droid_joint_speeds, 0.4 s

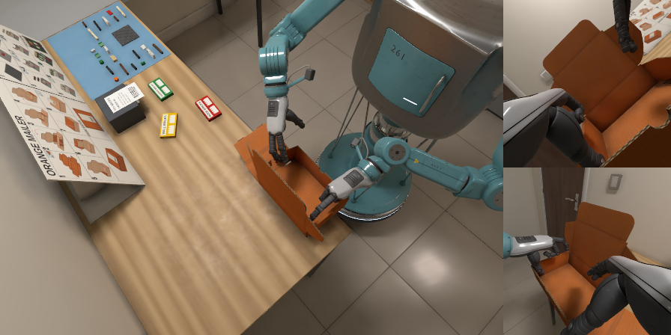R joints 35 28 -28 115 53 -80 33, 459 -81 134, -23 43 -87, 92 38 -5, 96, tips 15 -12 123, 21 106 124, 4 107 126. L joints 25 26 -52 117 -26 -68 61, 505 97 72, 50 -2 -87, -86 4 -50, 72, tips 13 13 122, 21 -42 63, 4 -106 125. Torso joints 303. Base. Camera 801 225 892, -24 -38 -89, -77 63 -6

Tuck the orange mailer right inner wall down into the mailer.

[-0.33, 0.31, 0.59, -0.25, 0.78, 0.34, -0.49, 0.00, 0.000, 0.000, 0.000, 0.000, 0.000, 0.000, 0.000, 0.000, 0.000, 0.23, 0.29, -0.11, -0.01, 0.64, 0.48, -0.28, 0.25, 0.000, 0.000, 0.000, 0.000, 0.000, 0.000, 0.000, 0.000, 0.000, -0.001, 0.000, 0.000, 0.000]
